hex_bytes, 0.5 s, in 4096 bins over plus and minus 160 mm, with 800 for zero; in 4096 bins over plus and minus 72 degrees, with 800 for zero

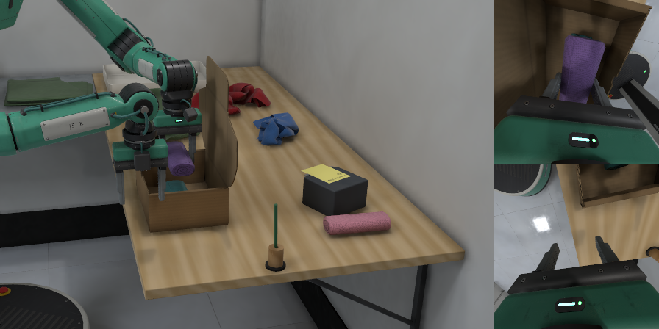R -211 639 1361, 0 100 0, 97 0 25, 73. L -153 638 1574, 0 100 1, -97 0 -26, 57. Base. Camera 1523, 1 38 92, 100 -2 0

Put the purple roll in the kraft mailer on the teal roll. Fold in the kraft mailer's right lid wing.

80080080080080080055B80482CAE280780280D565800800800
